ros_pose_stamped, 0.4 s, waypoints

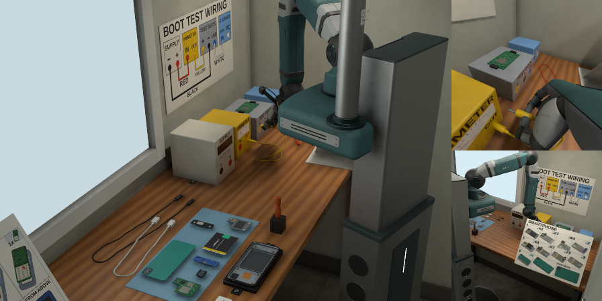R 512 -167 903, 42 36 -83, 37 -90 -21, 0, tips 18 35 106, 19 55 107, 6 45 63. Base. Camera -763 1199 1755, 66 -61 -45, -69 -72 -4
pose: {position: {x: 0.5118, y: -0.1666, z: 0.9031}, orientation: {x: -0.944, y: -0.159, z: -0.246, w: 0.150}}
gripper: {position: 0.0000}
thumb: {thumb_x: 0.0176, thumb_y: 0.0352, thumb_z: 0.1062}
index: {index_x: 0.0191, index_y: 0.0553, index_z: 0.1074}
middle: {middle_x: 0.0064, middle_y: 0.0451, middle_z: 0.0627}
base: {forward: 0.0000, left: 0.0000, turn_left: 0.000}

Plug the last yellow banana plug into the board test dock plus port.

pose: {position: {x: 0.5376, y: -0.2323, z: 0.8623}, orientation: {x: -0.957, y: -0.122, z: -0.206, w: 0.162}}
thumb: {thumb_x: 0.0191, thumb_y: 0.0507, thumb_z: 0.0970}
index: {index_x: 0.0217, index_y: 0.0409, index_z: 0.0981}
middle: {middle_x: 0.0065, middle_y: 0.0451, middle_z: 0.0632}
base: {forward: 0.0001, left: 0.0000, turn_left: 0.000}
